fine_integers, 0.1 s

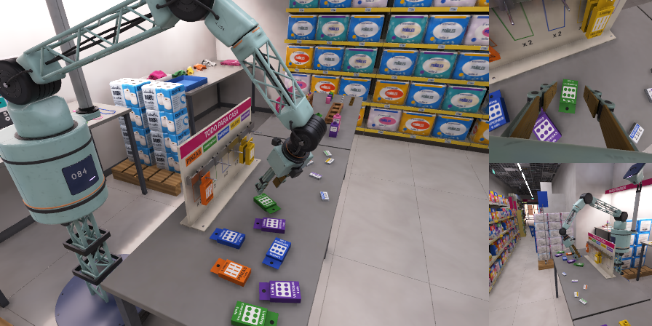R 783 294 957, -44 29 -85, 55 84 0, 74. Base. Camera 1067 -562 1574, -36 79 -50, 91 41 -1
78289,29440,95720,-7427,-24920,-2170,7427,0,0,0

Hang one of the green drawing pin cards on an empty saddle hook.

78238,29354,92520,-7372,-25000,-2011,7430,-1,1,1
